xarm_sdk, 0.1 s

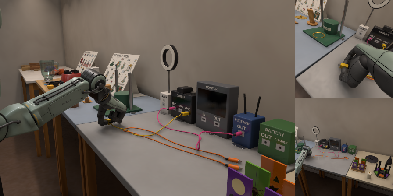R 239 380 8, -29 19 -94, 58 81 -1, 0, tips 21 42 128, 25 67 131, 8 54 75, -14 52 67. Base. Camera 581 -569 346, -17 96 -22, 98 18 -2
arm.set_servo_cartesian([239.0, 380.4, 8.5, -179.3, -20.2, 144.3])
arm.set_gripper_position(0)
arm.move_thumb(21.0, 41.8, 128.0)
arm.move_index(24.8, 67.2, 131.3)
arm.move_middle(8.2, 53.9, 75.0)
arm.move_ring(-13.7, 52.1, 66.9)
base.move(0.0, 0.0, 0.0)

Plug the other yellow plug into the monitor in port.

arm.set_servo_cartesian([248.7, 394.6, 1.9, -179.8, -20.0, 137.5])
arm.move_thumb(27.1, 67.6, 112.9)
arm.move_index(30.7, 42.2, 112.3)
arm.move_middle(8.2, 53.8, 75.0)
arm.move_ring(-13.7, 52.0, 67.0)
base.move(-0.1, 0.0, 0.0)
